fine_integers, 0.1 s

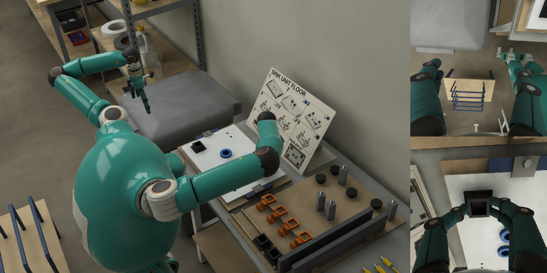R 526 -61 922, -2 0 -100, -100 0 2, 32, tips 0 -25 145, 12 25 146, -12 25 146. L 221 454 1076, 0 0 -100, 0 -100 0, 126, tips 0 75 145, 12 -74 147, -12 -74 147. Base. Camera -206 -1105 2158, 32 70 -64, 87 -48 -9
52572,-6134,92191,22129,-22102,-145,3236,0,-2469,14496,1151,2480,14636,-1152,2474,14639,22109,45391,107560,31408,-2,-10,12610,0,7514,14545,1152,-7407,14654,-1151,-7407,14654,0,0,0

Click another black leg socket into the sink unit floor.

52573,-6134,91741,22138,-22102,-141,1741,0,-602,13814,1151,996,14230,-1151,990,14232,22105,45394,107560,31410,-1,-10,12610,0,7515,14544,1152,-7408,14653,-1152,-7408,14653,-4,-18,0
